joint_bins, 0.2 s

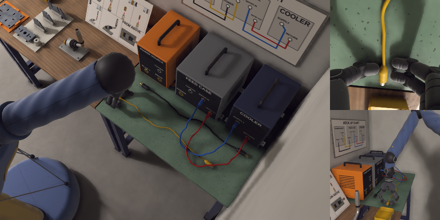R joints -32 128 -6 125 -33 8 -25, 534 -514 824, 3 10 -99, -95 30 0, 23, tips 0 -23 158, 15 23 160, -15 22 160. Torso joints 639. Base. Camera -155 -974 2281, 43 13 -90, 28 -96 -1

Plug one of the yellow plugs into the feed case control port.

128 128 128 128 128 128 128 28 128 128 128 128 126 127 128 126 128 128 128 128 128
